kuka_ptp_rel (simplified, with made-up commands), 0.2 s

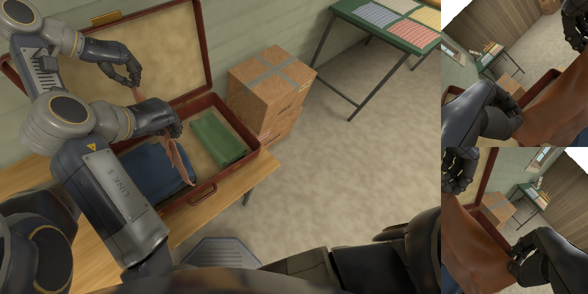R joints 85 -66 -128 73 -96 -99 63, 380 142 1213, 10 -8 -99, 79 -60 13, 0, tips 17 45 122, 22 61 126, 4 59 125, -13 54 122, -27 56 109. L joints 25 53 -4 75 55 -115 -60, 541 250 1216, 5 -13 -99, -37 92 -14, 0, tips 17 -43 123, 21 -58 126, 4 -55 125, -13 -50 122, -27 -52 109. Torso joints 781. Base. Head 0 60. Camera 103 2 1625, 49 0 -87, 0 -100 0

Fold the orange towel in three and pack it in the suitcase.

R: PTP_REL {A1 0.06, A2 -0.04, A3 0.00, A4 -0.15, A5 0.00, A6 0.00, A7 0.07}
L: PTP_REL {A1 0.04, A2 0.03, A3 0.01, A4 -0.11, A5 0.00, A6 0.02, A7 -0.08}
SET_base({forward 30.5, left -33.5, turn_left -0.34})
